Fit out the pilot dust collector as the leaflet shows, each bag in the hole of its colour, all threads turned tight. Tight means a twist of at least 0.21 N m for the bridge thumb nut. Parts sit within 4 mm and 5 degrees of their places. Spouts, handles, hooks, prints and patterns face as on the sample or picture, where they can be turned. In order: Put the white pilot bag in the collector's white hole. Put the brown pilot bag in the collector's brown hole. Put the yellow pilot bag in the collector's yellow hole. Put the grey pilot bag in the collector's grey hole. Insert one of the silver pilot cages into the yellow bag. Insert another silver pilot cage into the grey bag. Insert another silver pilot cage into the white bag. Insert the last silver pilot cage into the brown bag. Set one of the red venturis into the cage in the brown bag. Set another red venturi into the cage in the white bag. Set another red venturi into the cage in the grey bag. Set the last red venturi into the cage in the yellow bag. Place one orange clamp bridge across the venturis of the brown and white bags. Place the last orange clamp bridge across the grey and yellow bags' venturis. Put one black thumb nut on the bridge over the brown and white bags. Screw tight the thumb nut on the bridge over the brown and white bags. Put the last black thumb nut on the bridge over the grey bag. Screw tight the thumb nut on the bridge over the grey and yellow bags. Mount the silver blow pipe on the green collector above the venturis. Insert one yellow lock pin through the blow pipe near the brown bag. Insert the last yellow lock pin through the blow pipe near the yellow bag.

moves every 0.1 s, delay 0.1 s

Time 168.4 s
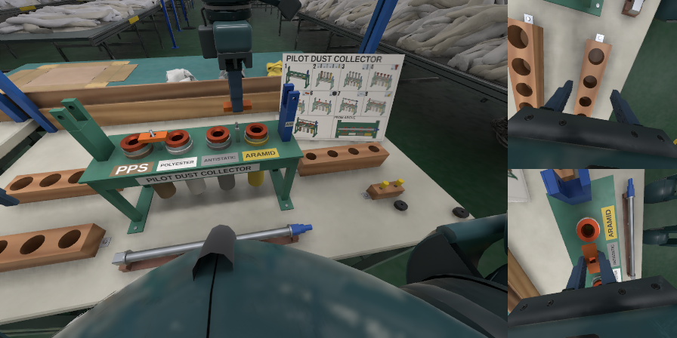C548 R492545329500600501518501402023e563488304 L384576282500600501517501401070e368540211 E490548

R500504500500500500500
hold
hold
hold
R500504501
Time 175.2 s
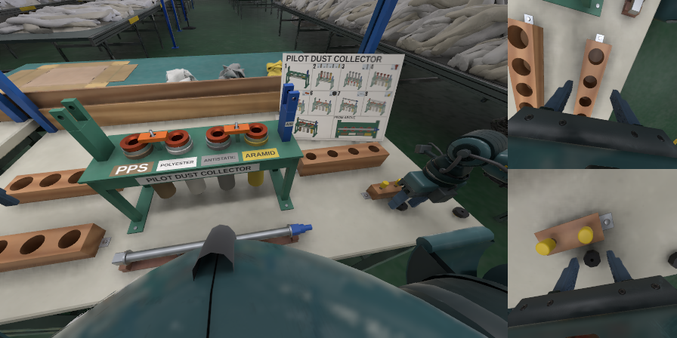C548 R609611311501600500599499511052e634549241 L384576282500600501517501401070e367540211 E490548

hold
hold
R500499500500500500470
hold
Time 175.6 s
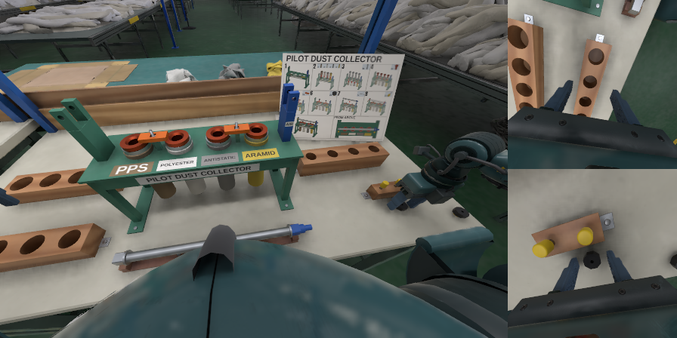C548 R609612311501600500599499511052e634549241 L384576282500600501517501401070e367540211 E490548

hold
hold
hold
hold
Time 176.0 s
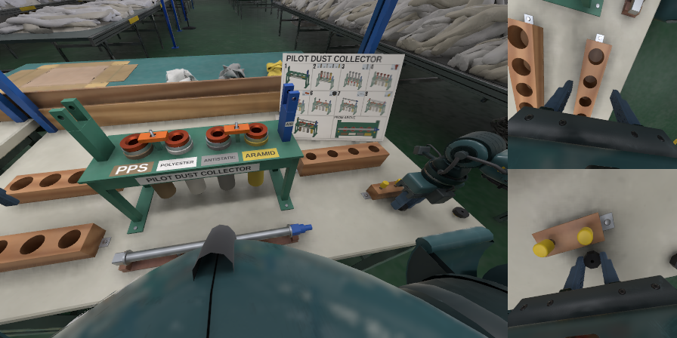C548 R609612311501600500599499511028e634549241 L384576282500600501517501401070e367540211 E490548

hold
R500500500500500500493
R500500500500500500504
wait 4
R500493500e499504500
R499484500500499500500e499505499
R495474499500495500500
R490466500500491500500
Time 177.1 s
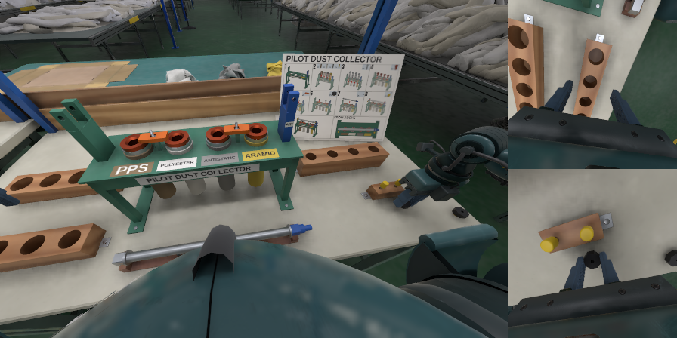C548 R608607311501600500599499512028e633550241 L384576282500600501517501401070e367540211 E490548

R480460500500488500500
R471458501499485500500
R465460500499481500500
R461462501500478500500
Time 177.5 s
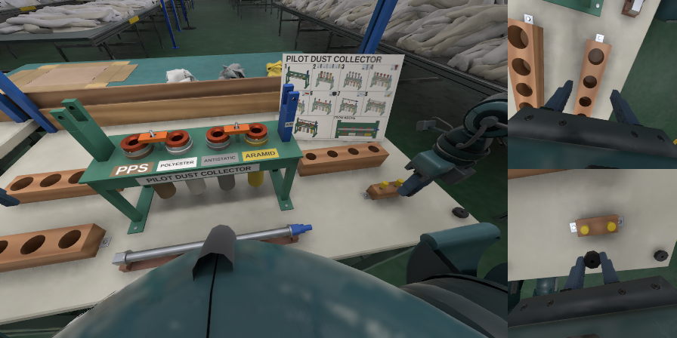C548 R599591312501600500595499531028e634547245 L384576282500600501517501401070e367540211 E490548

R458465501500475500500
R457468501500472500500
R459471501500470501500
R461474501500469501500
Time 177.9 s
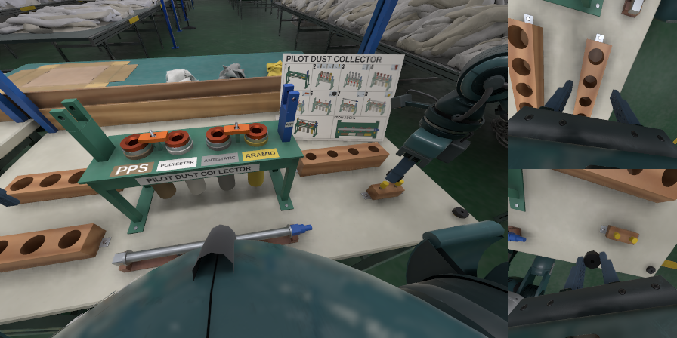C548 R581576312501600501576499565028e633539259 L384576282500600501517501401070e367540211 E490548

R463477501499468500500
R466479501500468500500e487474529
R468480501500468501500e486472524
R470481500500469501500e485475522
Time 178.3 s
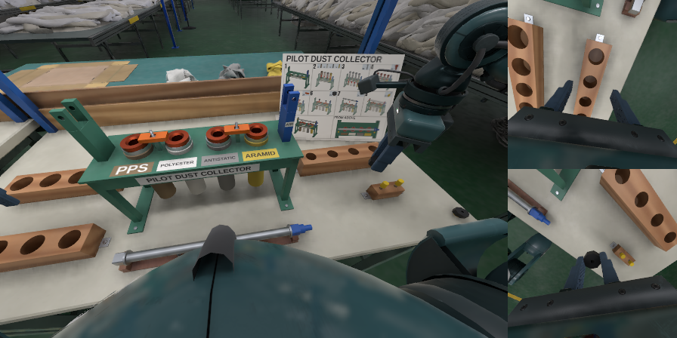C548 R565566313500600501539499592028e628528272 L384576282500600501517501401070e367540211 E490548

R471482501500469500500
R472483501500469500500
R473483502500468501500
R473484502500468501500
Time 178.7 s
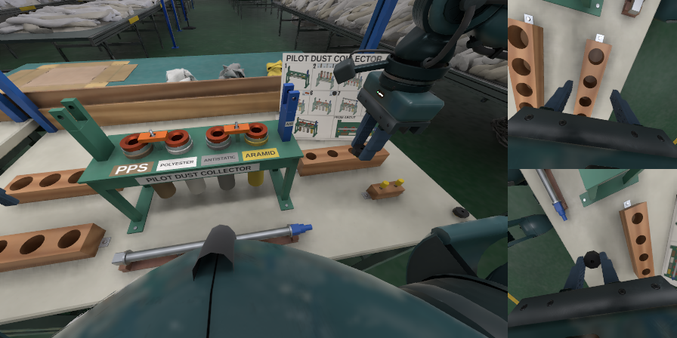C548 R553558313500600501493499600028e622518282 L384575282500600501517501401070e367540211 E490548

R472486503500468500500
R471490503500469500500e478484520
R471494503500469500500e478485518
R470495503500468501500e477488518
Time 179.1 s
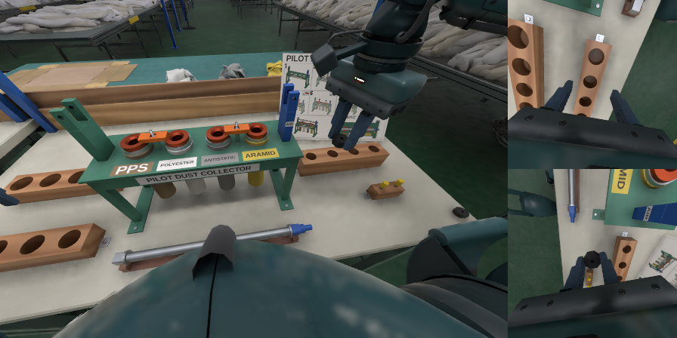C548 R541553314500600500449499586028e613512291 L384576282500600501517501401070e367540211 E490548

R469497503500468501500
R469497504500468500500
R469497503500468500500
R468497503500468500500
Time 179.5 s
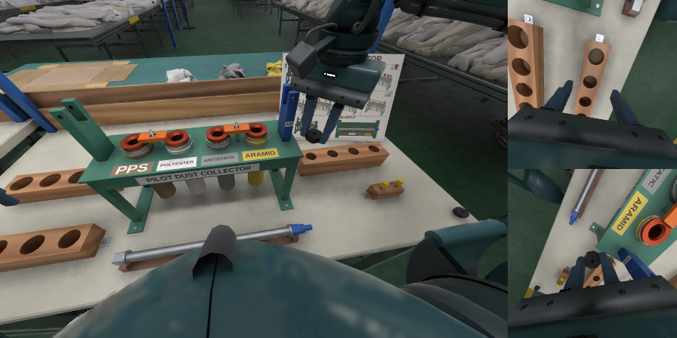C548 R528552316500600500415500553028e602507299 L384575282500600501517501401070e367540211 E490548

R468497503500468500500e471494516
R466496503500468500500
R464496503500468501500
R462497503500468501500
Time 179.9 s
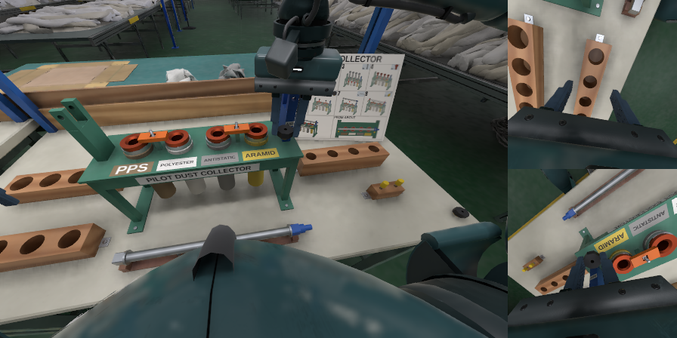C548 R514550317500600500400500509028e589505307 L384575282500600501517501401070e367540211 E490548

R461496504500468500500
R458496504501468500500e459497511
R453496504501469501500e455497509
R449495504500470501500e450499507
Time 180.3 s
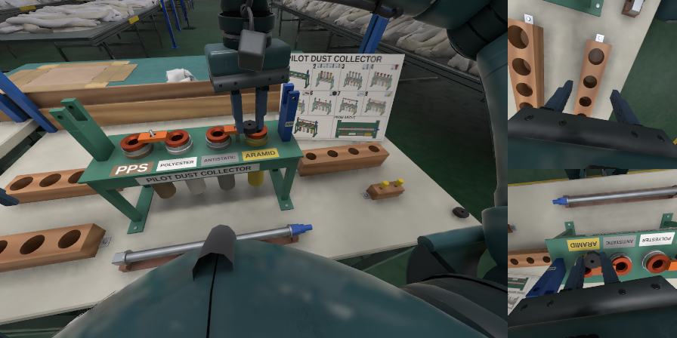C548 R496549318500600500407500463028e573505313 L384576282500600501517501401070e367540211 E490548

R447495504500472500500e447501504
R446496504500474500500e446502499
R446496504501478501500e446502495
R446496505501481501500e446502490
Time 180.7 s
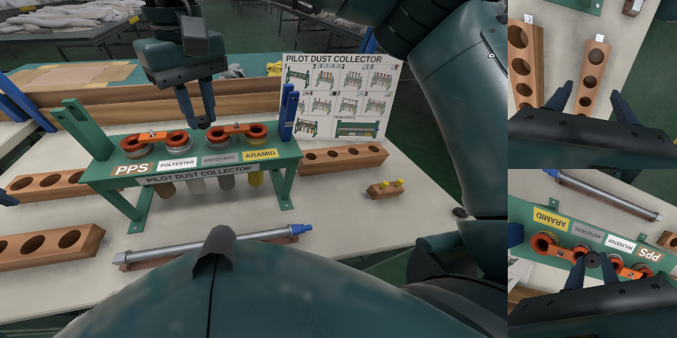C548 R474547320500600500429500430028e550505314 L384576282500600501517501401070e367540211 E490548

R448497504501484501500
R452499504500487500500
R463501504500491500500
R476503503501494501500
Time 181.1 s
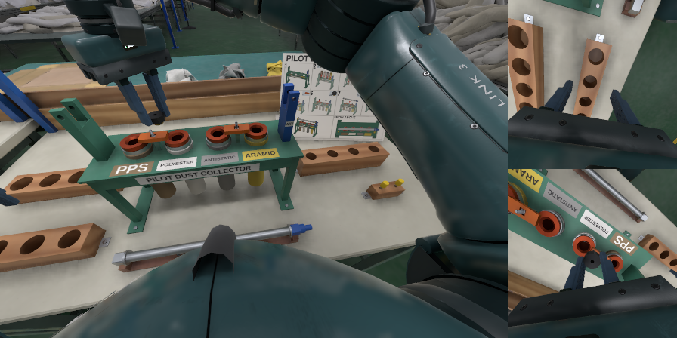C548 R452546322500600500446500416028e527507309 L384575282500600501517501401070e367540211 E490548

R489502502
hold
R500500500500500500500
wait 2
R500505500
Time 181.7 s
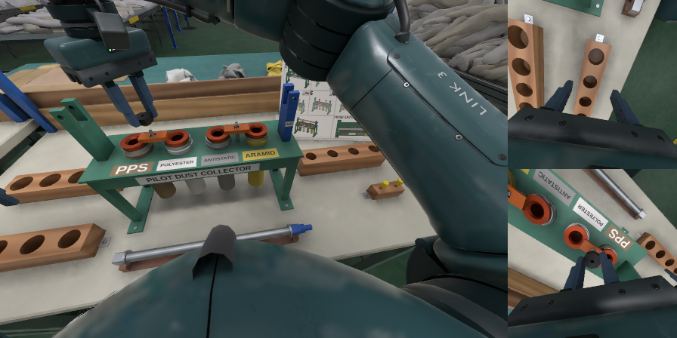C548 R448547322499600501449500414028e520508306 L384575282500600501517501401070e367540211 E490548

R500510501
R500512501
R500511500
R500510500
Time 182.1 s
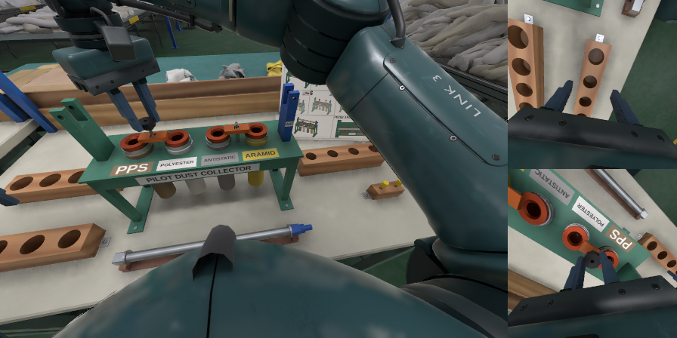C548 R448550322499600501449500414028e521510307 L384575282500600501517501401070e367540211 E490548

R500509500500504500500
R500506500500522500500
R500504500500542500500
R500504500500553500500
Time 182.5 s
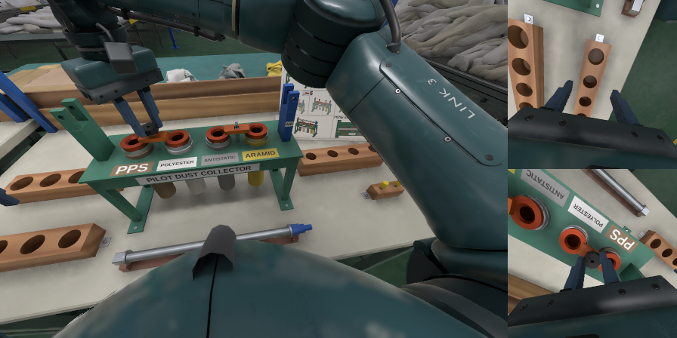C548 R448553322499600501439500421028e521511308 L384575282500600501517501401070e367540211 E490548

R500504500500555500500
R500504500500555500500
R500504500499555500500
R500504500500555500500e501493497
